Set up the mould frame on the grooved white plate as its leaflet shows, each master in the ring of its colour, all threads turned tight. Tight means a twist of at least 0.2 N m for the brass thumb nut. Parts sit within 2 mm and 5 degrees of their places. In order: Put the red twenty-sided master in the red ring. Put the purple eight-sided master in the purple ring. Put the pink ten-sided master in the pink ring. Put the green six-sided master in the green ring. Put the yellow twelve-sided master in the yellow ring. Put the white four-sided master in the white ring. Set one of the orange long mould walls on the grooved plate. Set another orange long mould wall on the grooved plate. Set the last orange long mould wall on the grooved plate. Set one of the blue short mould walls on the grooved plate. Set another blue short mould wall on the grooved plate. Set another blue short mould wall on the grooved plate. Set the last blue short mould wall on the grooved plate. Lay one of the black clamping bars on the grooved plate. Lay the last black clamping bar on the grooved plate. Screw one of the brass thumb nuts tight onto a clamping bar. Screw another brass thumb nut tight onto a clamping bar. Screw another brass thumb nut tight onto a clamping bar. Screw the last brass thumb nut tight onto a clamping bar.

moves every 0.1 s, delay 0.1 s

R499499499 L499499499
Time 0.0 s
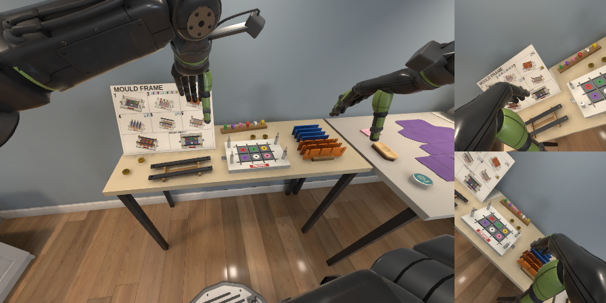C543 R581556335500600501470499595096t515488623i521606624m504606625r487607622l472604602e628557271 L486549343500600500530500405096t515512623i521394624m504394625r487393622l472396602e426521284

L495497496
L488495493
L477491488e480495490
L465486481e469487480
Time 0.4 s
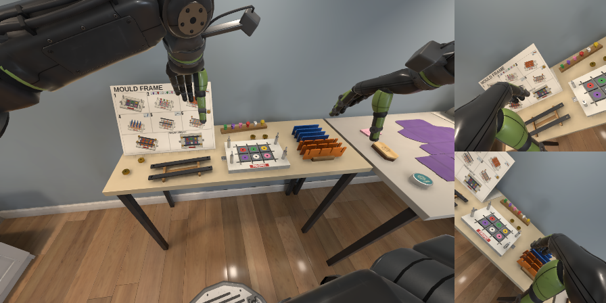C543 R580556335499600501470499595096t515488623i521606624m504606625r487607622l472604602e628557271 L482548341500600500530500405096t515512623i521394624m504394625r487393622l472396602e424521284

R499498498 L457483477e464487475
L454482476e464494475
L454482476e465499475
L455482477e467500474
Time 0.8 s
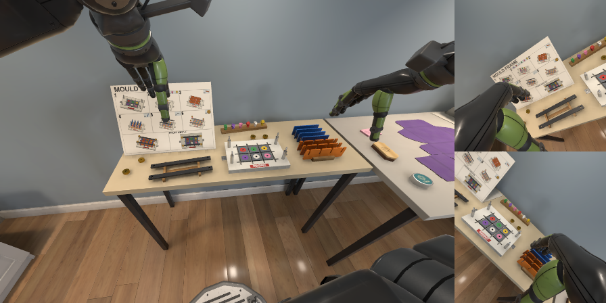C543 R581556335500600501470499595096t515488623i521606624m504606625r487607622l472604602e628557271 L464541332500600500530500405096t515512623i521394624m504394625r487393622l472396602e409517274

L456482477
L457483478
L464486482
L475490487e487498482
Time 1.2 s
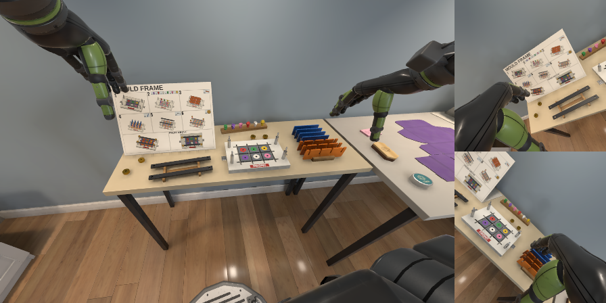C543 R581556335499600501470499595096t515488623i521606624m504606625r487607622l472604602e629558271 L445533323500600500530500405096t515512623i521394624m504394625r487393622l472396602e395518262

L487494492e493495486
L495497497
hold
hold
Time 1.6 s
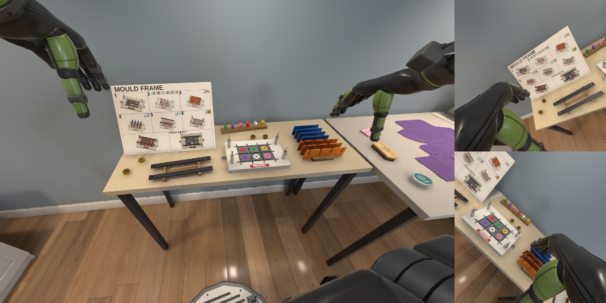C543 R581556335499600501470499595096t515488623i521606624m504606625r487607622l472604602e629558271 L440531320500600500530500405096t515512623i521394624m504394625r487393622l472396602e391517256

hold
hold
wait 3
L499499498
hold
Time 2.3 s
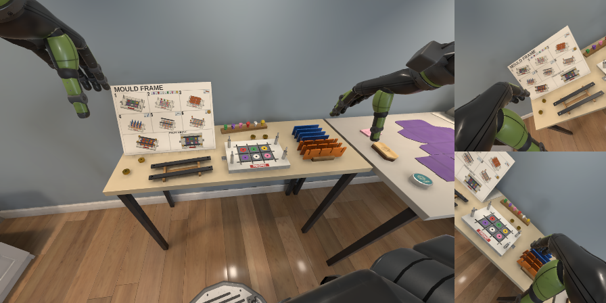C543 R581556335500600501470499595096t515488623i521606624m504606625r487607622l472604602e629558271 L440531320500600500530500405096t515512623i521394624m504394625r487393622l472396602e391517256

hold
hold
R499496499 L499496499
R499489499e500491500 L499489499e500491500
R499482499e500483499 L499482499e500483500
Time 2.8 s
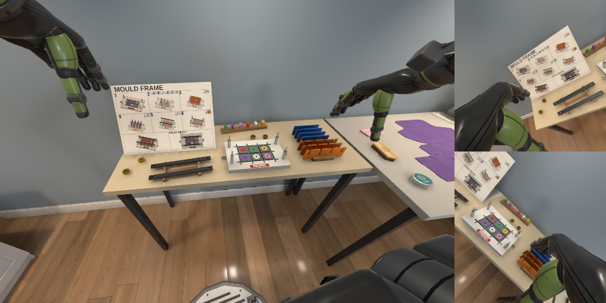C543 R581556335500600501470499595096t515488623i521606624m504606625r487607622l472604602e628557272 L440531320500600500530500405096t515512623i521394624m504394625r487393622l472396602e391517256

R499480499e500481499 L499481499e499480500
R499485499e500485499 L499486499e499485500
R499491499 L499492499e500492500
R499498499 L499498499
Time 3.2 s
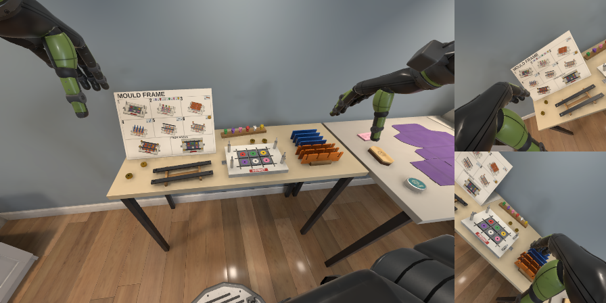C543 R581556335500600501470499595096t515488623i521606624m504606625r487607622l472604602e629558271 L440531320500600500530500405096t515512623i521394624m504394625r487393622l472396602e391517256

hold
hold
hold
B502498499
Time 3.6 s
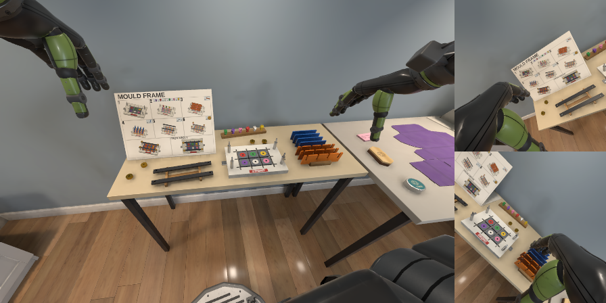C543 R581556335500600501470499595096t515488623i521606624m504606625r487607622l472604602e628557271 L440531320500600500530500405096t515512623i521394624m504394625r487393622l472396602e391517256

B508493496
B517485491
B527477486
B535470481
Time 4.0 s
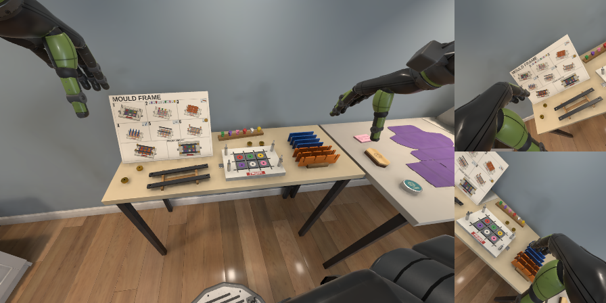C543 R581555335500600501470499595096t515488623i521606624m504606625r487607622l472604602e628558272 L440531320500600501530501405096t515512623i521394624m504394625r487393622l472396602e391517256

B541464478
B544460476
B546459475
B546459475
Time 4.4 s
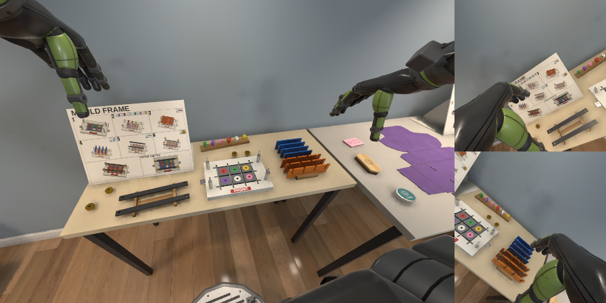C543 R581556335500600500470499595096t515488623i521606624m504606625r487607622l472604602e627557269 L440531320500600500530500405096t515512623i521394624m504394625r487393622l472396602e389517252

B543461476
B539465479
B533471482
B526478486
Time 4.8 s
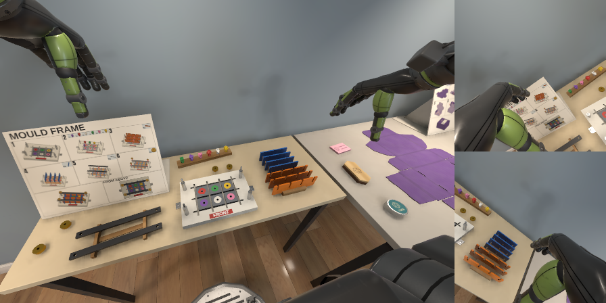C543 R581556335499600500470499595096t515488623i521606624m504606625r487607622l472604602e627557269 L440531319500600500530500405096t515512623i521394624m504394625r487393622l472396602e389517252

B517485491
hold
hold
hold
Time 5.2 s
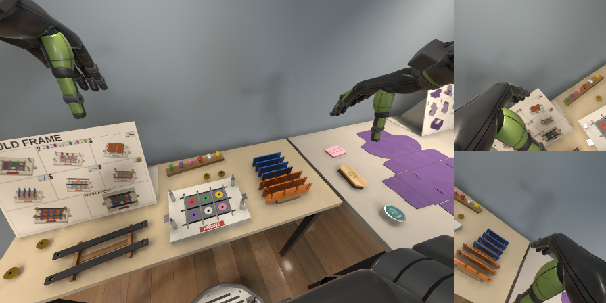C543 R580556334499600500470500595096t515488623i521606624m504606625r487607622l472604602e628557270 L440531319500600500530500405096t515512623i521394624m504394625r487393622l472396602e390517254

hold
hold
hold
hold
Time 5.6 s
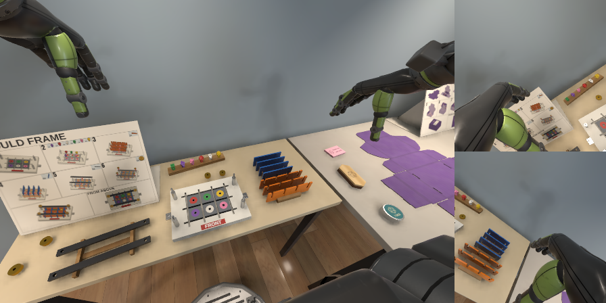C543 R581556335500600501470499595096t515488623i521606624m504606625r487607622l472604602e629557272 L440531320500600500530500405096t515512623i521394624m504394625r487393622l472396602e391517256

hold
hold
hold
hold
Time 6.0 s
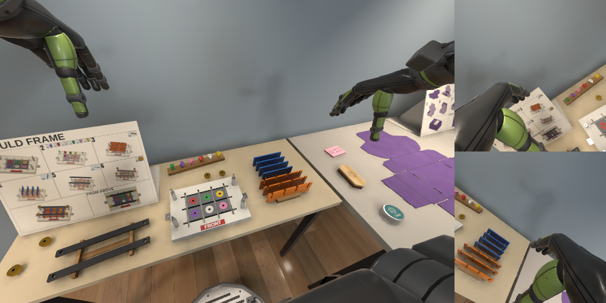C543 R581556335500600501470499595096t515488623i521606624m504606625r487607622l472604602e629557271 L440531320500600500530500405096t515512623i521394624m504394625r487393622l472396602e391517256

Rr500499500
Ri501500500m501500500r500482501l500495503
Ri502500500r501452490l503467506
Ri502500500m502500500r502438461l507440489
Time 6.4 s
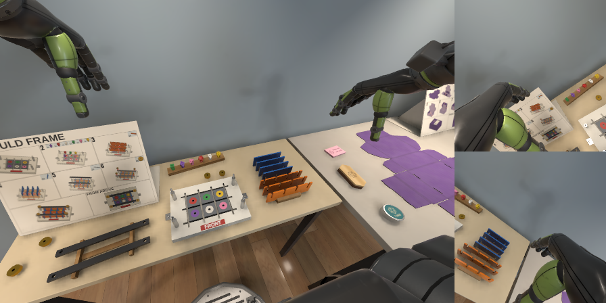C543 R581556335499600501470499595096t515488623i522605624m504606625r488594623l472601604e628557271 L440531320500600500530500405096t515512623i521394624m504394625r487393622l472396602e391517256

Rr502457450l507444460
Rr501484462l502472455
Rr501498481
Rl501500492
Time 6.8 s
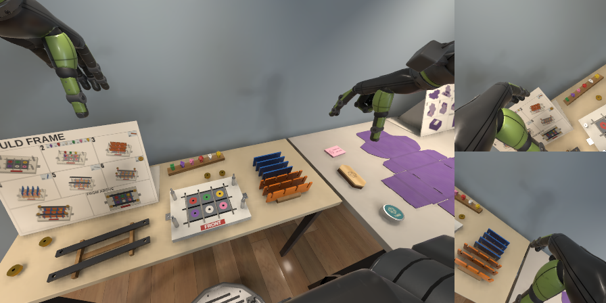C543 R581556335500600501470499595096t515488623i523606624m506606625r490540574l478538571e629557271 L440531320500600500530500405096t515512623i521394624m504394625r487393622l472396602e391517256

Rr500500496l501500496
Rr500500498
hold
Rl500500499e499503503 Le500500500
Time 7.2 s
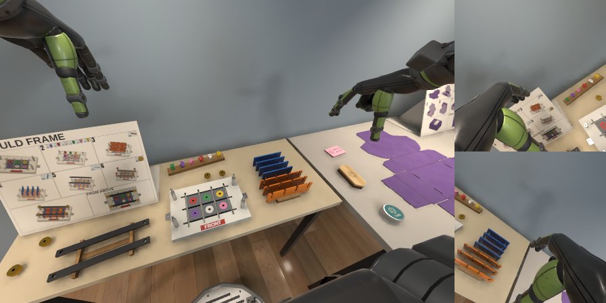C543 R581556335500600501470499595096t515488623i523606624m506606625r490540566l479539560e629557271 L440531320500600500530500405096t515512623i521394624m504394625r487393622l472396602e391517256

hold
hold
Re499504504 Le500500500
R499499499
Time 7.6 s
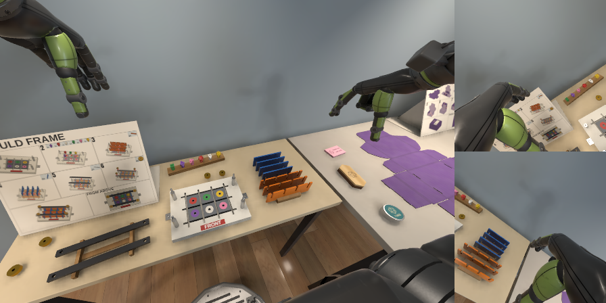C543 R581556335500600500470500595096t515488623i523606624m506606625r490540566l479539560e628558272 L440531320500600500530500405096t515512623i521394624m504394625r487393622l472396602e391517256

Re498505504 Le500500500
hold
Re499504503
Re498506505
